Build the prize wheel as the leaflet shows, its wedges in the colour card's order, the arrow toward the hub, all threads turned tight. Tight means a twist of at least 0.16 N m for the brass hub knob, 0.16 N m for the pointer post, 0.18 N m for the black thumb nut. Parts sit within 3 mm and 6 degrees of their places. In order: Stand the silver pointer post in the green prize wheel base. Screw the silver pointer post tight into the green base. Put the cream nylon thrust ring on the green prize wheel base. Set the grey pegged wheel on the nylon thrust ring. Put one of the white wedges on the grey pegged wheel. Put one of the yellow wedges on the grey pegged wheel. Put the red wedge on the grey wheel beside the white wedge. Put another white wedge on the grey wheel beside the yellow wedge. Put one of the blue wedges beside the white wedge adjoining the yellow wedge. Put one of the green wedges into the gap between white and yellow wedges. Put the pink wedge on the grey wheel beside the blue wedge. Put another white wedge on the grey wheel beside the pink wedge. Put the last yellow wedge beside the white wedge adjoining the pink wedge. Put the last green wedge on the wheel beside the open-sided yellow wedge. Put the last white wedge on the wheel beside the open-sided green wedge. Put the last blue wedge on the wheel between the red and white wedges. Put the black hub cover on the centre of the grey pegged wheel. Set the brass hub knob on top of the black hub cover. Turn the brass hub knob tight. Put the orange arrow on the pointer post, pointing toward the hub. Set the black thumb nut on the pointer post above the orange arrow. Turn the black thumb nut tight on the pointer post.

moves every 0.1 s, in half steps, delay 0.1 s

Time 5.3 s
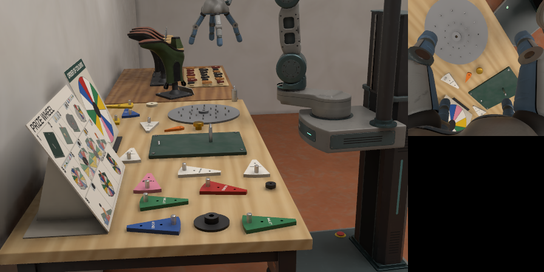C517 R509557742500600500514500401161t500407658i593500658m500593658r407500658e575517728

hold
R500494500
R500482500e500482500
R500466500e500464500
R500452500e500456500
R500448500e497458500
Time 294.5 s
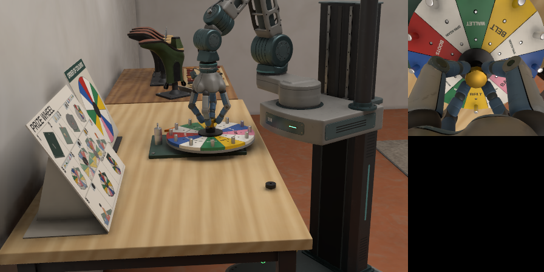C517 R501613659501600500595499468035t500474657i527500657m500528658r473500658e544499691

R499500499500614500500i486500494
R499500499500614500500
R499500499500614500500e504506499
R499500499501614499500
R499500499501614501500
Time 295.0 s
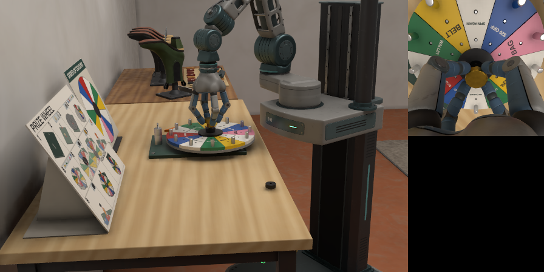C517 R501613660501600500519500402034t500474657i527500657m500527658r474500657e544499691

R499500499500614500500
R499500499500614500500
R499500499500614500500e507506499
R499500499500614500500
R497500500500614500500
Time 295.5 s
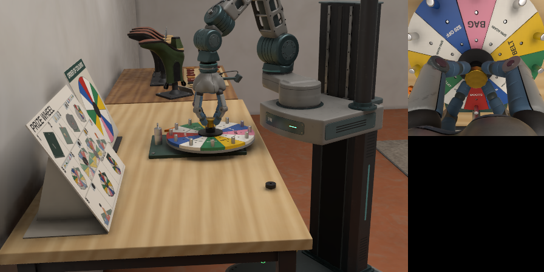C517 R501613659501600500425501434034t500474657i526500657m500527658r474500657e545500691

R497500500500614500500
R497498500500614500500
R497500500500614500500e507506499
R497500500500614500500
R497500500501614501500
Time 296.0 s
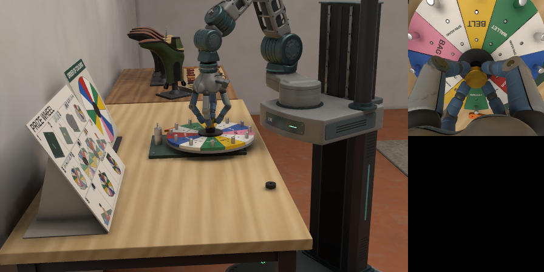C517 R501613659501600500405501532034t500474657i526500657m500527657r473500657e546501691

R497500500500614500500
R497500500500614500500
R499500501500614500500e507508499
R499500501500614500500
R499498501500612500500
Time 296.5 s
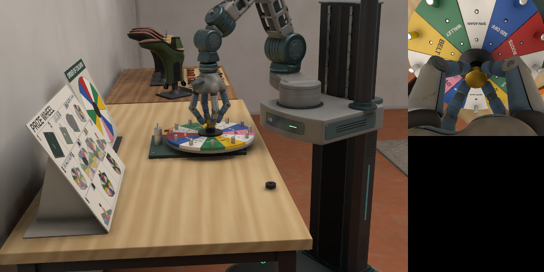C517 R501613659501600500480500598034t500474657i526500657m500527657r473500657e547502690

R499500501500600500500
R500500500500582500500
R500498500500548500500
R500500500500518500500
hold
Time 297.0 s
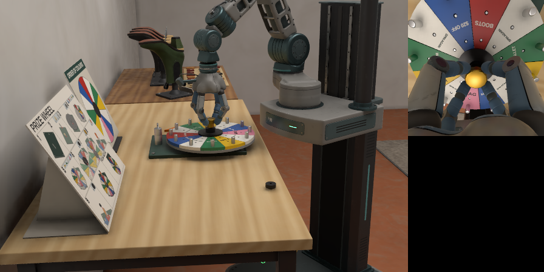C517 R501613659501600500556500583034t500474657i526500657m500527658r473500657e548503690

hold
R500498500500496500500t500506498i489501496m500489496r511501496
R500498500500490500500t500502500i496500499m500496499r504500499
R500500500500472500500t500499500i501500500m500501500r499500500e504504499
R499500501500450500500t500497500i503500500m500503500r497500500
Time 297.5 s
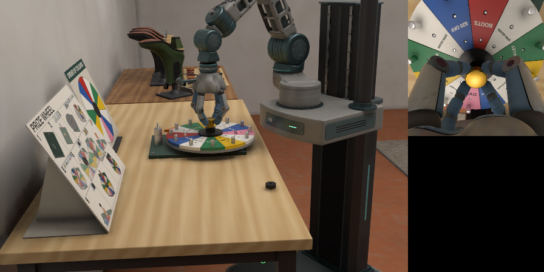C517 R501613659500600500554500584035t500474657i527500657m500527658r473500658e548503690

R500500500500422500500t500497500i503500500r497500500
R499500499500398500500m500502500
R500500500500386500500t500499500i502500500m500502500r498500500
R500500500500384500500t500499500i502500500
R500500500499384499500t500499500e497498500
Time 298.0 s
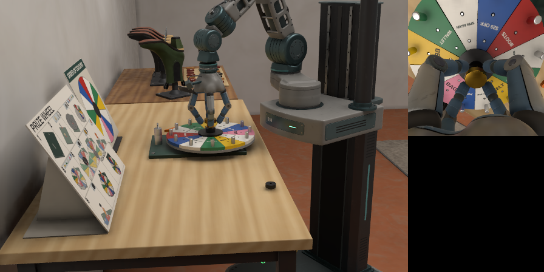C517 R501613659500600500482500598042t500470657i530500658m500531658r469500658e547502690

R500500500499384499500
R501500501500384500500t500499501
R499500499500384500500
R499500499500384500500t500499500
R500500500500384500500
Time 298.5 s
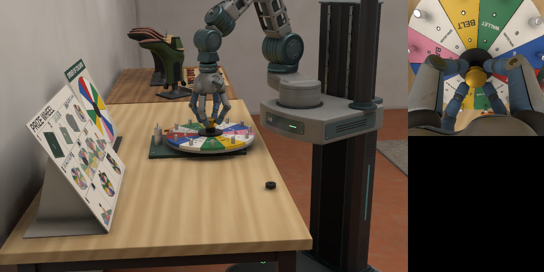C517 R501613659500600500405500532044t500469658i531500658m500531658r468500658e546501691

R500500500500384500500e501500501
R500500500500384500500
R501500501500384500500
R500500500500384500500
R499500499500384500500
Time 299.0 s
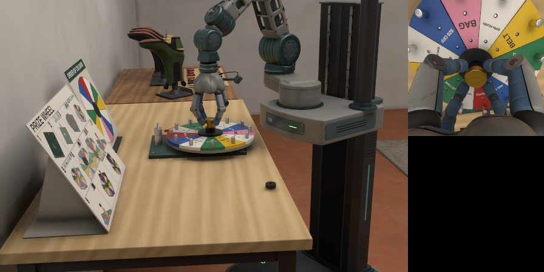C517 R501613660500600500426500432044t500468657i531500658m500531658r468500658e545500691

R500500500500384500500
R500500500500384500500
R500500500500384500500
R500500500500384500500e503502500
R500500500500384500500
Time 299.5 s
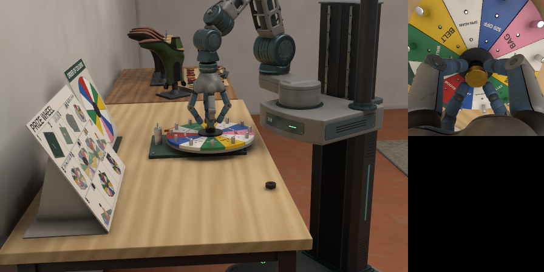C517 R501613659501600500524500403044t500468657i531500658m500531658r468500658e544499691

R503498500500386500500
R500500500500386500500
R500500500500384500500
R500500500499386501500
R499500499499398501500
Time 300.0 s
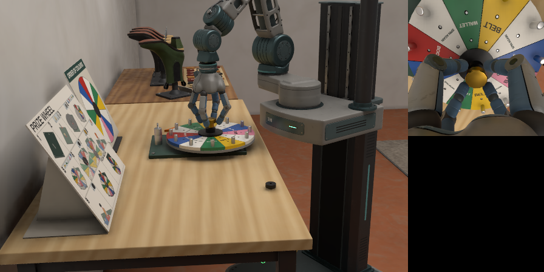C517 R501613660501600500596499473044t500468657i531500658m500531658r468500658e543499691

R500500500500416500500
R500500500500450500500
hold
hold
hold
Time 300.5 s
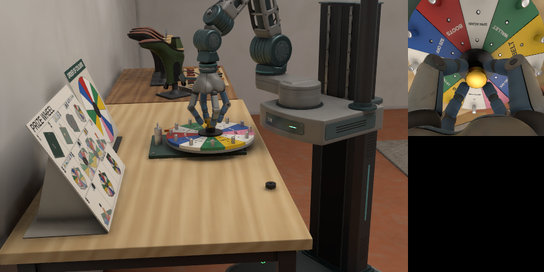C517 R501613659501600500594499534044t500468657i531500658m500531658r468500658e543498691

R500500500500504500500t500505500i494500500m500494500r506500500
R500500500500506500500
R500500500500512500500t500505500m500494500r506500500
R500500500500520500500t500505500i499500499m500499499r501500499
R500500500500538500500t500501499i496500498m500495498r504500498
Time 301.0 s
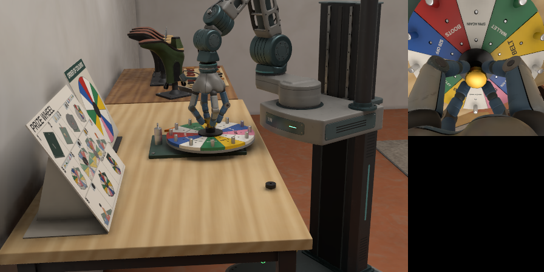C517 R501613659501600500596499529037t500473658i528500658m500528659r472500658e543498691

R500500500500558500500t500504498i491500496m500490496r510500496
R500500500500584500500t500507496i486500494m500484493r515500494e506504500
R499500499501604501500t500509496i485500494m500483493r516500493
R499498499501612501500t500508497r515500494
R499498499500614500500
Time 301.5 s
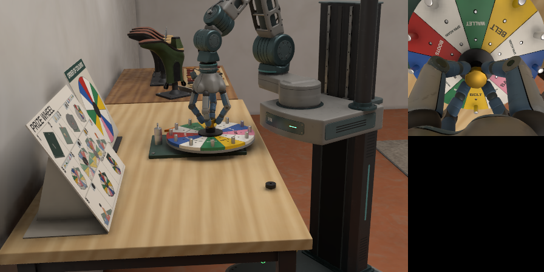C517 R501613660500600500595500468034t500474657i526500657m500527658r473500657e544499691

R499498499500614500500
R499498499500614500500e506506500
R499498499500614500500
R499498499500614500500
R499500499500614500500
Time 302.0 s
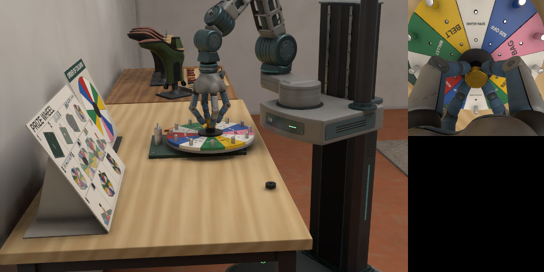C517 R501613660500600500519500402034t500474657i526500657m500527658r474500657e544500691

R499498499500614500500
R499498499500614500500e507506499
R497500500500614500500
R497498500500614500500
R497498500500614500500
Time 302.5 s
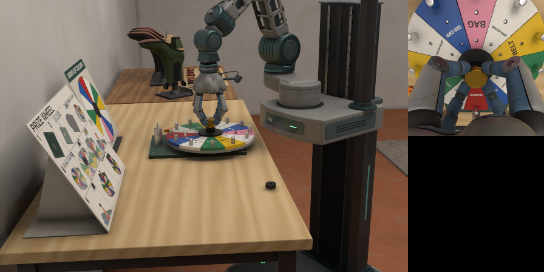C517 R501613659500600500425500434034t500474657i526500657m500527658r474500657e545501691

R497498500500614500500
R497498500499614501500
R497498500500614500500e508506500
R497498500500614500500
R497498500500614500500
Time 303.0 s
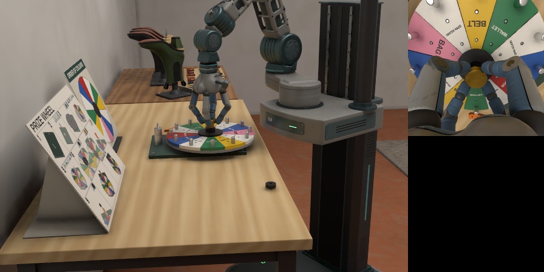C517 R501613659501600500405501532034t500474657i526500657m500527658r473500658e546501690

R497500500500614500500
R499498501501614501500
R499498501501614501500e513506499
R499500501500614500500
R500498500499612501500
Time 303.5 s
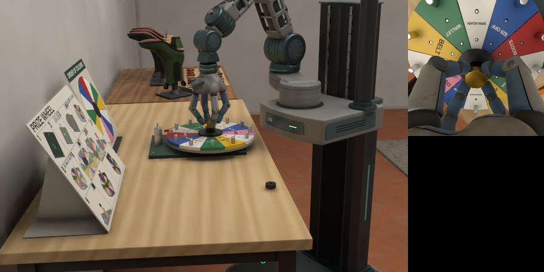C517 R501613659501600501480500598034t500474657i526500657m500527658r473500658e547502690

R500500500500600500500
R500498500500582500500
R500498500500548500500
R500498500500518500500
hold
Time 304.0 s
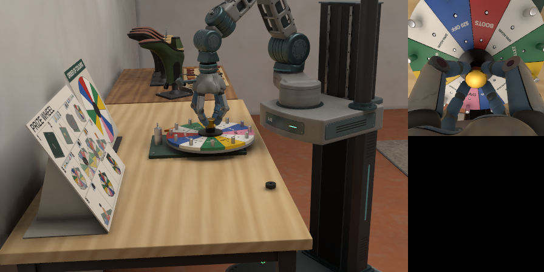C517 R501613659501600500556500583034t500474657i526500657m500527658r473500658e548503690

hold
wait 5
R500496500500498500500t500504498i493500497m500492497r508500497
R500498500500490500500t500501500i499500500m500499500r499500500
R500498500500472500500t500498500i502500500m500502500r498500500
R500498500500450500500t500496500i504500500m500504500r496500500e503502500
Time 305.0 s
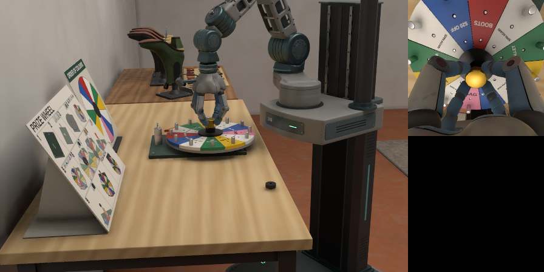C517 R501613659501600500554500584035t500473657i527500657m500528658r473500658e548503690

R500498500500424500500
R501500501500402500500
R499500501500392500500t500499500i502500500r498500500
R500500500500390500500t500499500
R501500499500388500500
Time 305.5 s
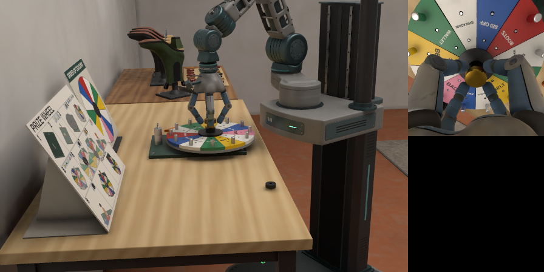C517 R501613660501600500485500599043t500470657i531500657m500531658r469500658e547502690

R500500500500388500500m500500499e500500500
R500500500500390500500
R500500500500390500500
R499500499500390500500
R499500501500390500500
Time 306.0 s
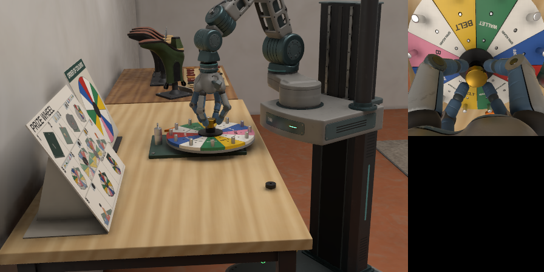C517 R501613659500600500408500539044t500469657i532500657m500531657r468500658e546501691

R501500501500390500500
R500500500500390500500
R499500499500388500500
R500500500500388500500e500502497
R500500500500390500500
